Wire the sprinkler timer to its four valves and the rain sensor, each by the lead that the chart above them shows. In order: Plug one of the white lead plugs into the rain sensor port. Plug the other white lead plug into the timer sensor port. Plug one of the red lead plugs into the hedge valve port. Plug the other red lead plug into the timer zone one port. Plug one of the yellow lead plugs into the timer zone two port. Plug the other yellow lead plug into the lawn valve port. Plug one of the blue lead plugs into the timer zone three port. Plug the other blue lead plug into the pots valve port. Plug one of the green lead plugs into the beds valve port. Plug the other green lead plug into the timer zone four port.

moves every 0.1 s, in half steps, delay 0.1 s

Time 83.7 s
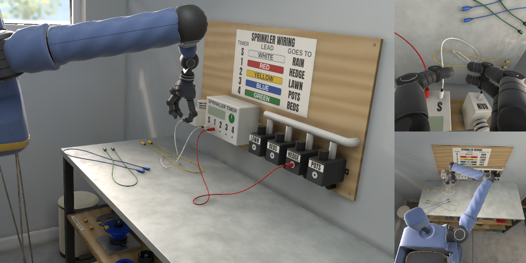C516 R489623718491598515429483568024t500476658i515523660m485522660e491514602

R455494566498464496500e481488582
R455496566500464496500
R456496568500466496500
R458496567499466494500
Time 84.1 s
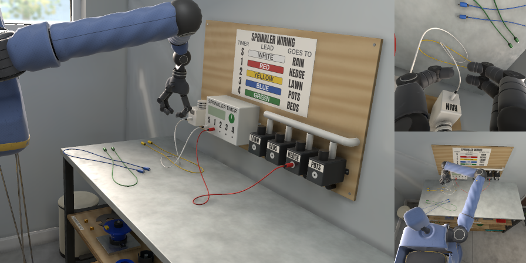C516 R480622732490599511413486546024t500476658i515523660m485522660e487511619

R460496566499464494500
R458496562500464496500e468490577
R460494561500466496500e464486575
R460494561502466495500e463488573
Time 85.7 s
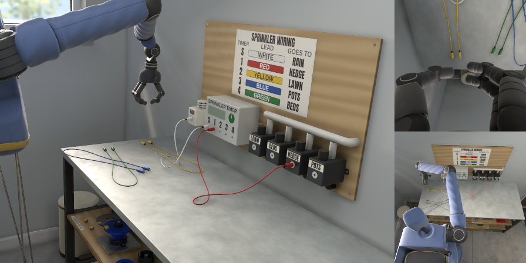C516 R447626789494600506415498447024t500476658i515523660m485522660e449507678

R489572513504486498500
R496576505
R499576498e504550512
R498572496
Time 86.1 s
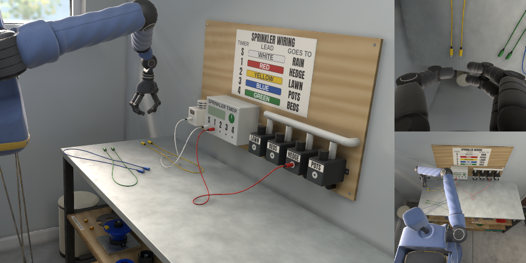C516 R445642792494600506420499440024t500476658i515523660m485522660e448517683

R498554496
R497536499
R497516499
hold
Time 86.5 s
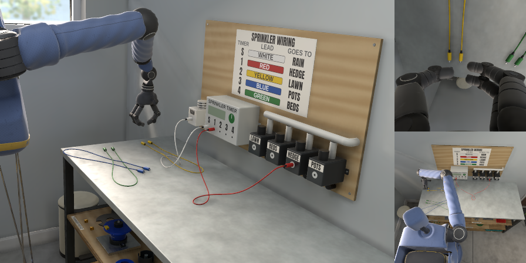C516 R445654792494600506420499440024t500476658i515523660m485522660e449523684

R499496498
hold
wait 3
R499498498
hold
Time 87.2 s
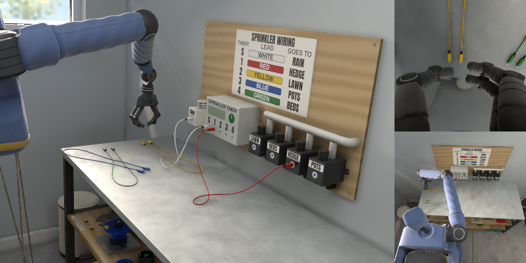C516 R445654792495600507420500440024t500476658i515523660m485522660e449523683

R498498496
hold
R497498499
hold
R500510496
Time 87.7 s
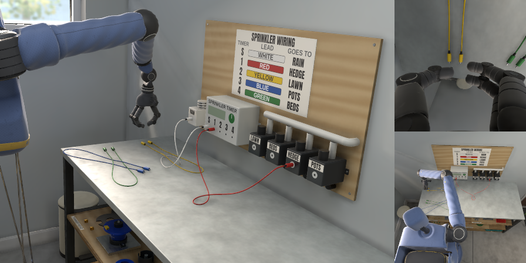C516 R445654791495600507420500440024t500476658i515523660m485522660e449523683

R503530489
R506548486
R509560482
R509560482
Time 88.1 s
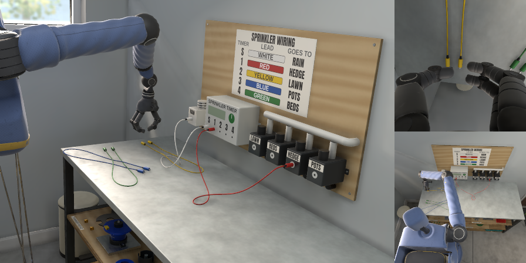C516 R447664789494600506420499440024t500476658i515523660m485522660e451529683

R506552486
R503542489
R501534493e506544499
R497530499e505550502
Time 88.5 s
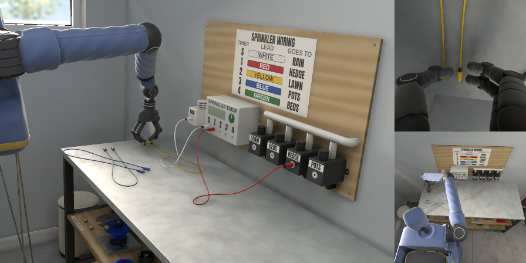C516 R448674786494600507420499440024t500476658i515523660m485522660e453537682

R494526505
R489520510
R485512514
R486506512t500506500i500495500m500495500
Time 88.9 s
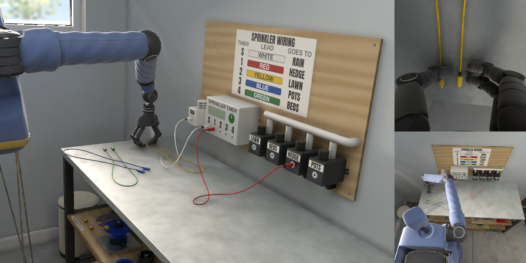C516 R447678788494600507420500440024t500476658i515523660m485522660e452542684

hold
R498504501m500495500
Rt500503501i500496501m500495500
Ri500496501m500495500
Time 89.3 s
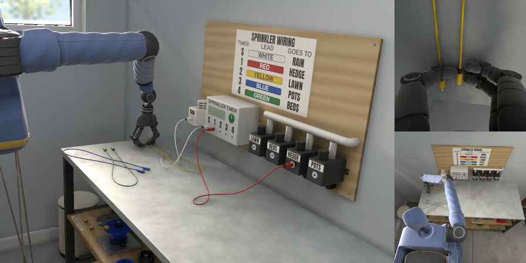C516 R446679789495600507420500440012t500482658i515517659m485517660e451543684

Rt500503500i500496501m500495500
R497502499500498500500t500499500i500496501m500499500
Ri500496501m500501500
Ri500496501
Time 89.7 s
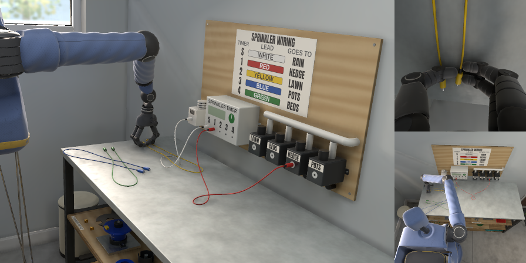C516 R446679789495600507420500439009t500482659i515512659m485514660e451543684

Ri500496501
R500502500i500496501
Ri500496501
Ri500496501
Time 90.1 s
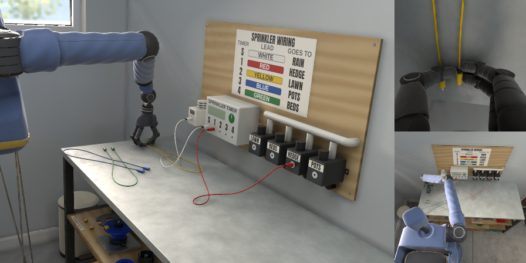C516 R446679789495600507420500439007t500482659i515508659m485515661e451543685

Ri500496501
Ri500496501
Rt500508497i500496498m500494497
Rt500515493i500492495m500488494
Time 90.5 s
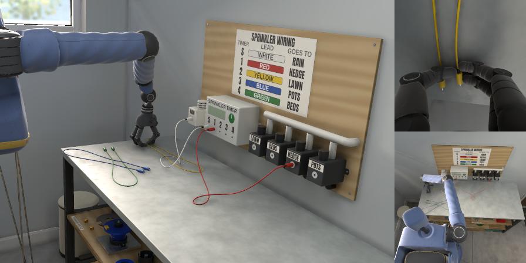C516 R446679789495600507420500439005t500482659i515505659m485515660e451543685

Rt500519488i500488491m500484491
Rt500517490m500484492
R497498499i500488493
R497496499
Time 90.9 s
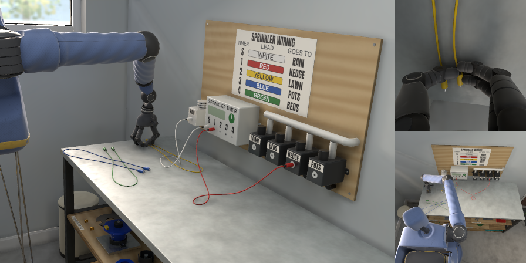C516 R446679789495600507421500439000t500486658i515503658m485514660e451543684

R497494499t500517490m500483492
R499490498t500514492i500491495m500486493
R499486498t500512493i500492496m500487494
R499478498t500513493
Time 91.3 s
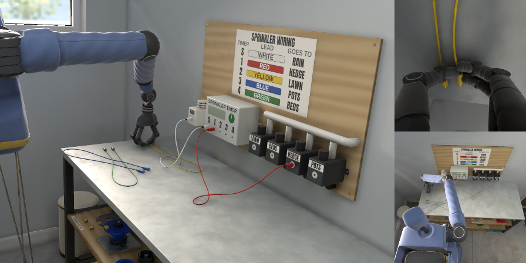C516 R446678789495600507421500439000t500486658i515503659m485514660e451542684

R497468499
R497462499
R497462499
R497466499
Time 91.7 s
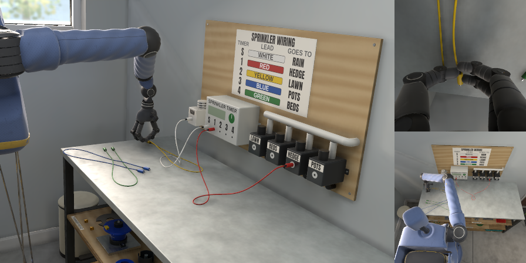C516 R446671789495600507421500439000t500486659i515503659m485514661e452537683

R497472499
R497482499
hold
R497496499
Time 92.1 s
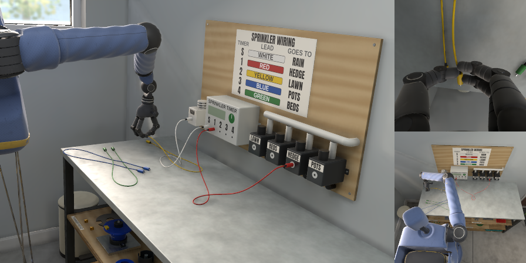C516 R446667789495600507421500439000t500486659i515503659m485514661e452535682

hold
hold
R497470499
R497438499
R499410498t500514491i500490494m500485493
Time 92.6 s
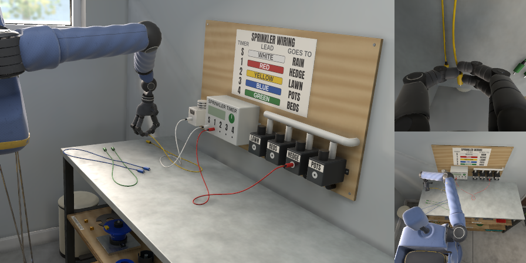C516 R446661789495600507421500439000t500486659i515503659m485514661e453531681

R498400496t500513492i500491494m500486493
R497390499t500514491i500490494m500485492
R499390498498502501500t500516490i500489493m500484491
R505392488498510501500t500518489i500488492m500482491e498438483
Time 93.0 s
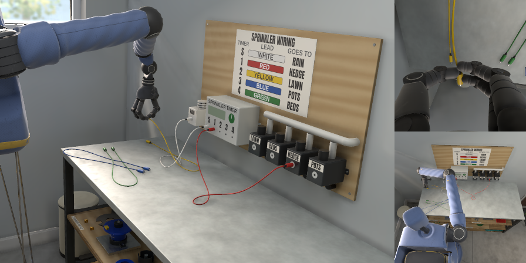C516 R446638789495600507420500440000t500486659i515502659m485514661e454517678

R513400473496520502500t500518488i500487492m500482490e509444470
R531426446497530504500e533464451
R546458423497536506500t500518488m500481490
R559484409497542506500
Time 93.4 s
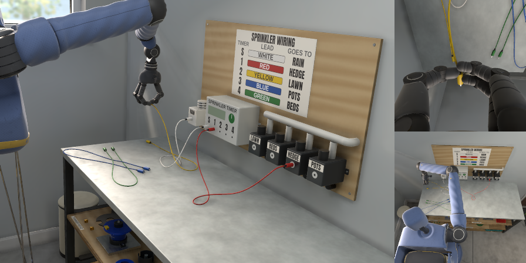C516 R452622778494600507410498457000t500486659i515502659m485514661e461507666

R561498405497546506500
R557506405497548506500
R556506408497550506500e560520411
R556506408498552505500e554518409
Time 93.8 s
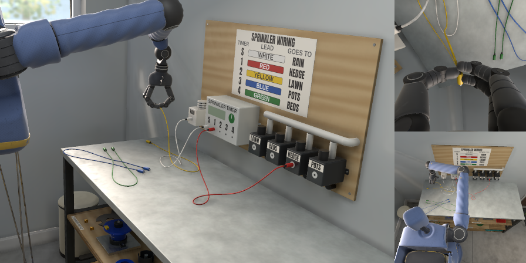C516 R465623758493599508401493492000t500486659i515502660m485514661e476510645

R554504409498552505500
R555504406499552507500
R557504405499554507500
R558504407501554506500
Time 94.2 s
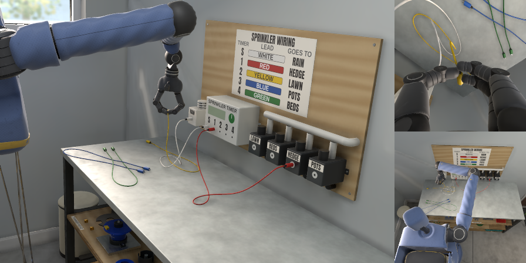C516 R478624738492599511406489531000t500486659i515502660m485514661e487515622

R556504408501552506500e534524395
R554504409501550506500e526518394
R553504410501550506500
R553504407503548505500
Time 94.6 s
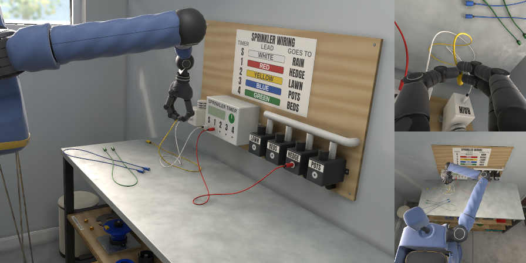C516 R491626718493599516425484565000t500486659i515502660m485514661e493520598

R556504408502546504500
R554506413502540504500e508520402
R547504426504534503500e503518415
R546504440503530501500m500482490e501516432
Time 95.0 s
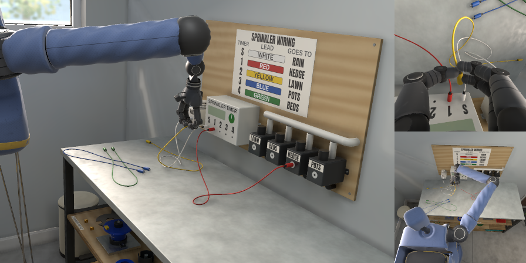C516 R503627699496598520449481584000t500486659i515502660m485514661e495524576

R544508459501524502500t500514491i500490493m500485492
R546514485500516500500i500491494
R548518507500510500500
R540516517t500515491i500490493
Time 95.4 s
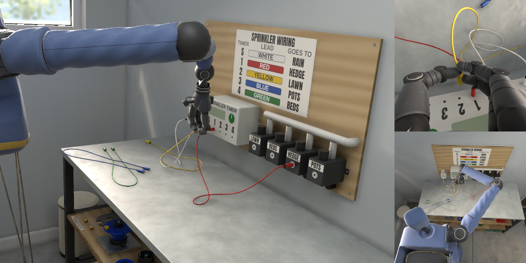C516 R513631695497598521461479590000t500486659i515502660m485514661e495527572

R531510520t500514491
R523502518
R518500513
R508498507
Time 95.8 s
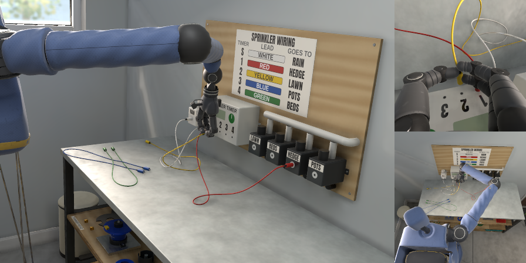C516 R520633698497598521461479590000t500486659i515502660m485514661e496529577

R501498502
hold
hold
hold
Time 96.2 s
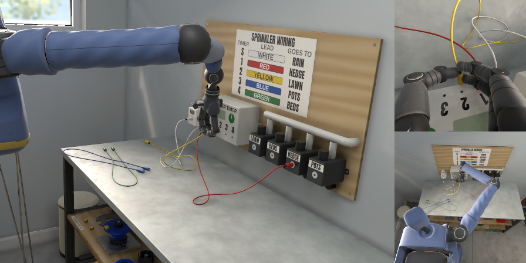C516 R520633698498598521461480590000t500486659i515502660m485514661e496529577

hold
hold
R496496502
R495496503
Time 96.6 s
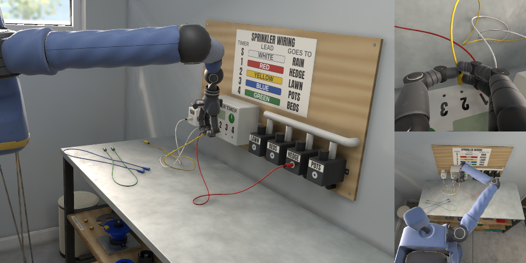C516 R520633699498598521461480590000t500486659i515502660m485514661e496529577

hold
hold
hold
hold
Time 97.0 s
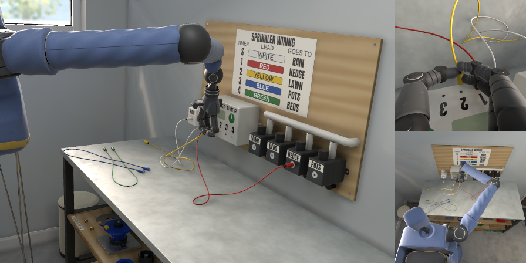C516 R520633699498598521461480590000t500486659i515502660m485514661e496529577

hold
hold
hold
hold
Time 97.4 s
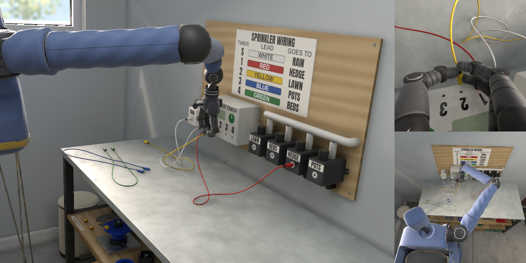C516 R520633699498598521461480590000t500486659i515502660m485514661e496529577

hold
hold
R508496507501500497500
R518496513503500496500e500500513
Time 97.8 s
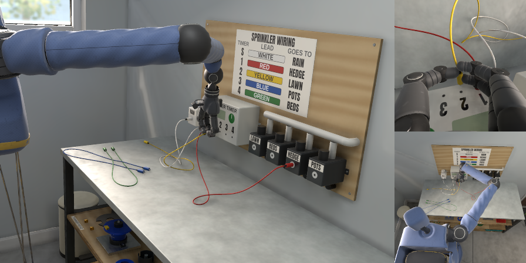C516 R521633699498598521461480590000t500486659i515502660m485514661e496529578

R518498513e500500513
R515498512
R512496510
R512496510
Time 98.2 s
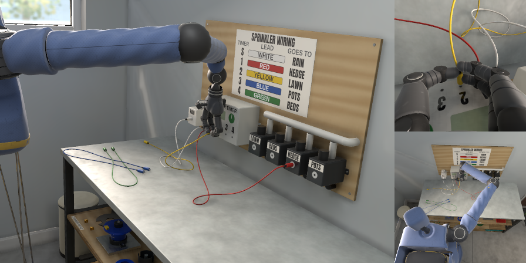C516 R525633702499597522461479590000t500486659i515502660m485514661e496528580

R512496510t500515491
R514496511t500516489i500488492m500483491
R514496511t500518488i500487491m500482490
R508498507t500519487m500481489
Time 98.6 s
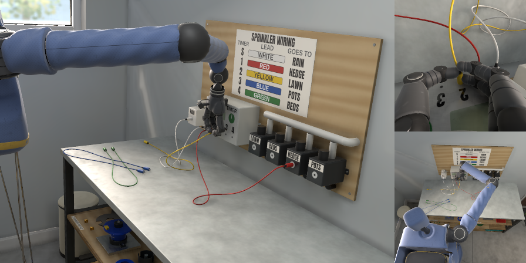C516 R527633703499598522461479590000t500486659i515502660m485514661e496529582

R502496504
R498496501
hold
R498496501
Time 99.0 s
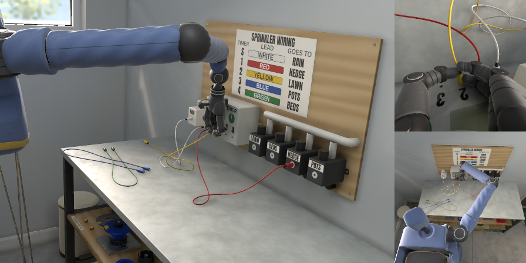C516 R527633703499597522461479590000t500486659i515502660m485514661e496529582

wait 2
Rt500517489i500489492m500483491
Rt500507494i500501496m500492494
Rt500496499i500513499m500503497
Rt500492501i500513500m500506499
R498496501t500491501i500516501m500507499
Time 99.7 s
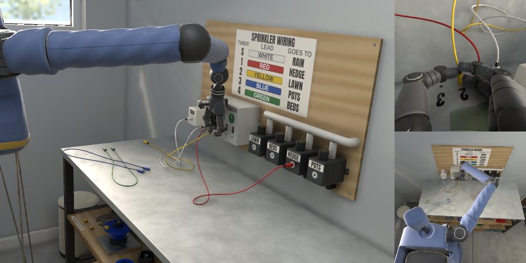C516 R527633703499597522461479590006t500484658i515509658m485515660e496528582

Ri500510501
Rt500498500i500505501m500505501
Rt500501500
hold
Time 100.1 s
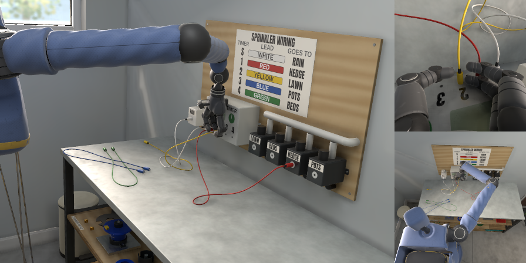C516 R527633703499597522461479590022t500477659i515521660m485522660e496528581

hold
hold
Rm500500501
Rm500499500
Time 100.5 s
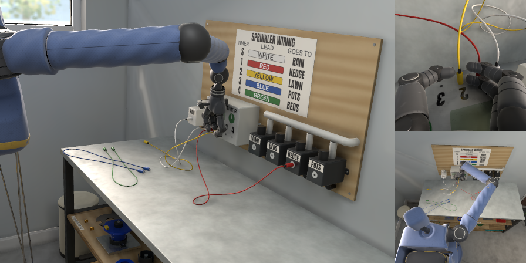C516 R527633703499597522461479590021t500478659i515521660m485522660e496528581

R496494500t500498500i500502500m500502500
R489476497
R479458490
R463456481m500500499
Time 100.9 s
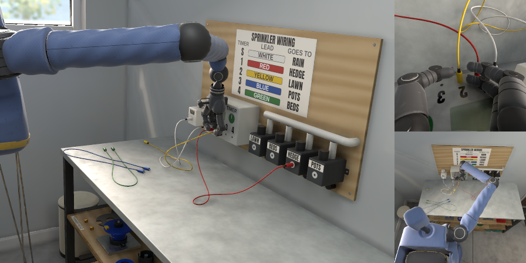C516 R525629702499597523461479590024t500476659i515523660m485524660e496526579

R447466471m500499500e497484463
R424478465500498500500e496486457
R408486473498494501500m500499500
R409492506496482500500
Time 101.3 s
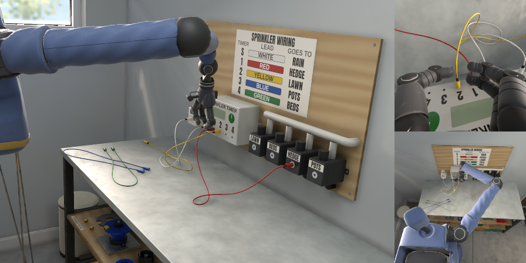C516 R510624695500597523459479589024t500476659i515523660m485523660e495523571

R417494548496470500500
R429496577496464500500
R444496583495462498500e498488591
R454496580496462497500e493484591
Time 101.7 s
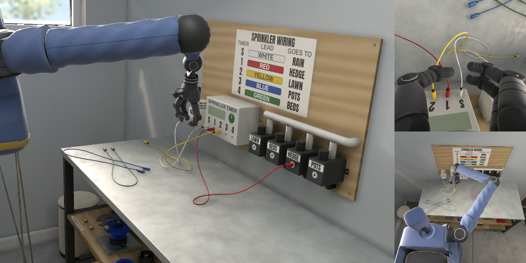C516 R496623708496598519438482577024t500476659i515523660m485523660e495521586

R454494577496464497500e490486590
R456494572498464496500e489492587
R458494571498464496500e485488584
R460496570498464496500
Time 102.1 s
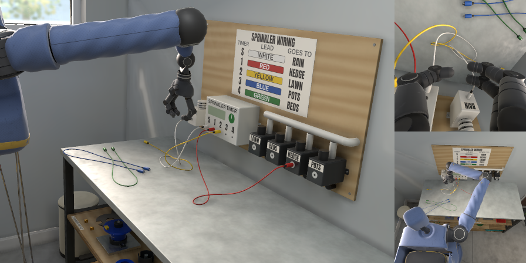C516 R486623726493599515418486555024t500476659i515523660m485523660e492517605

R461494572498464496500
R460494570498464496500
R461496568500464496500
R461496565500464496500
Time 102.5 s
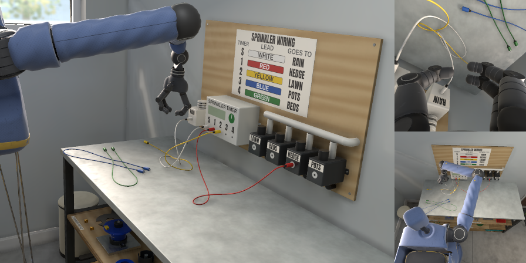C516 R479622739491599512407488534024t500476659i515523660m485523660e487515623

R460496566500464496500e466486583
R461496568500464496500
R461496568500464496500
R461496568500464496500
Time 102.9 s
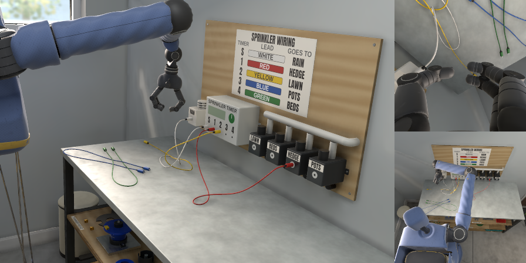C516 R471622754491599509401491507024t500476659i515523660m485523660e479511640

R461496568502464495500
R460496570502464495500
R458494571502464495500
R456496572502464495500e443492581
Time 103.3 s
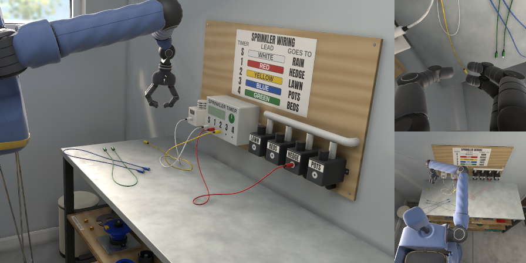C516 R463622769492599507402494479024t500476659i515523660m485523660e469510656

R456496572502466495500e439492579
R455496575502466495500
R456500577502464495500
R457512574503466496500
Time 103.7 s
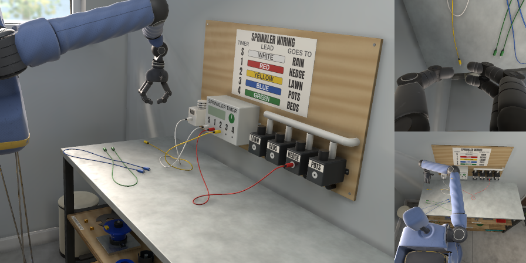C516 R455622785493600506411497454024t500476659i515523660m485523660e455508673

R461526565504470495500
R471546549504474495500
R481564532503476496500
R489576514
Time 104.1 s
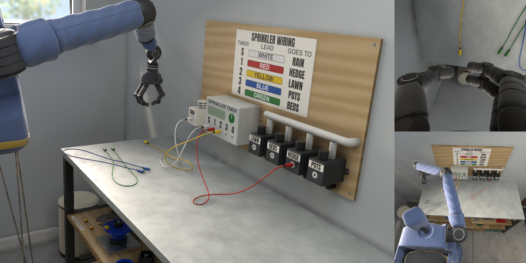C516 R449631797494600505423499436024t500476659i515523660m485523660e445514685

R496578505502496499500
R499578498
R498572496
R498556496
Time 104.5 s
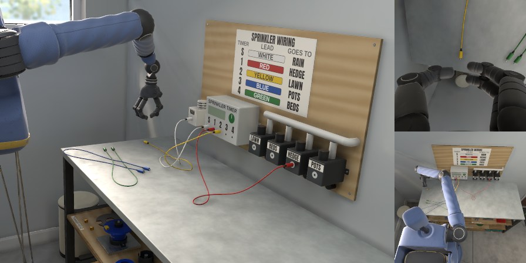C516 R448648797494600506424499435024t500476659i515523660m485523660e445526687

R498538496502500499500e500526504
R497518499
hold
hold
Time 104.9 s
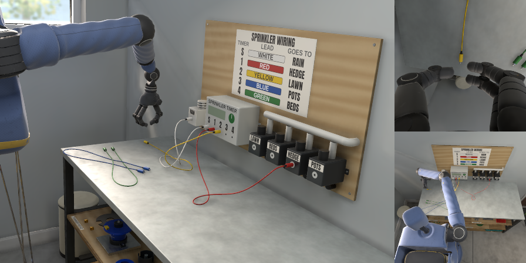C516 R448654797494600506424500435024t500476659i515523660m485523660e445528688

hold
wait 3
R498498496
R500498496
hold
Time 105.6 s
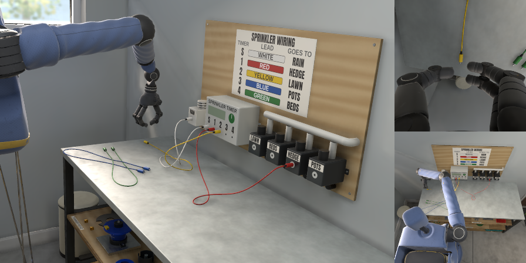C516 R448654797494600506424500435024t500476659i515523660m485523660e446528687

hold
hold
R500526496
R501554493
R502568490
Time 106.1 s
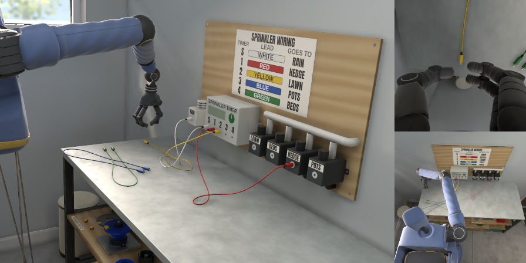C516 R449658796494600506424500435024t500476659i515523660m485523660e446532688

R503566492
R501554493
R500540496e498546505
R498530496e501550502
